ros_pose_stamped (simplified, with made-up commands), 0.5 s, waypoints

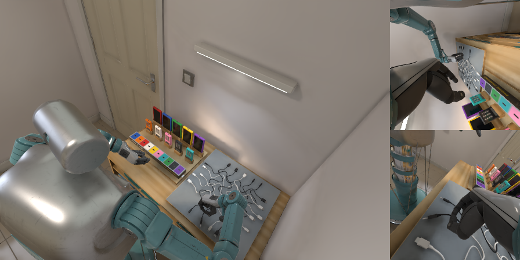R 332 -372 845, -25 8 -97, 30 96 0, 0, tips 18 35 107, 20 47 107, 7 45 62. L 359 -19 1024, 73 -30 -62, 38 92 0, 16, tips 15 -25 124, 15 -69 125, 6 -44 74. Base. Camera -102 -439 1843, 65 26 -71, 45 -89 9
right_pose: {position: {x: 0.3321, y: -0.3722, z: 0.8445}, orientation: {x: -0.149, y: -0.980, z: -0.019, w: 0.128}}
right_gripper: {position: 0.0000}
right_thumb: {thumb_x: 0.0181, thumb_y: 0.0350, thumb_z: 0.1066}
right_index: {index_x: 0.0200, index_y: 0.0469, index_z: 0.1072}
right_middle: {middle_x: 0.0066, middle_y: 0.0448, middle_z: 0.0625}
left_pose: {position: {x: 0.3588, y: -0.0190, z: 1.0240}, orientation: {x: 0.175, y: 0.882, z: -0.085, w: 0.429}}
left_gripper: {position: 0.0162}
left_thumb: {thumb_x: 0.0150, thumb_y: -0.0249, thumb_z: 0.1242}
left_index: {index_x: 0.0151, index_y: -0.0685, index_z: 0.1254}
left_middle: {middle_x: 0.0062, middle_y: -0.0437, middle_z: 0.0742}
base: {forward: 0.0000, left: 0.0000, turn_left: 0.000}

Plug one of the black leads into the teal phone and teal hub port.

right_pose: {position: {x: 0.3361, y: -0.3595, z: 0.8153}, orientation: {x: -0.106, y: -0.986, z: -0.017, w: 0.129}}
right_thumb: {thumb_x: 0.0191, thumb_y: 0.0463, thumb_z: 0.0996}
right_index: {index_x: 0.0224, index_y: 0.0362, index_z: 0.0986}
right_middle: {middle_x: 0.0066, middle_y: 0.0446, middle_z: 0.0630}
left_pose: {position: {x: 0.3588, y: -0.0189, z: 1.0237}, orientation: {x: 0.175, y: 0.882, z: -0.086, w: 0.429}}
left_gripper: {position: 0.0164}
left_thumb: {thumb_x: 0.0147, thumb_y: -0.0250, thumb_z: 0.1249}
left_index: {index_x: 0.0146, index_y: -0.0684, index_z: 0.1254}
left_middle: {middle_x: 0.0061, middle_y: -0.0436, middle_z: 0.0742}
base: {forward: -0.0001, left: 0.0002, turn_left: 0.000}
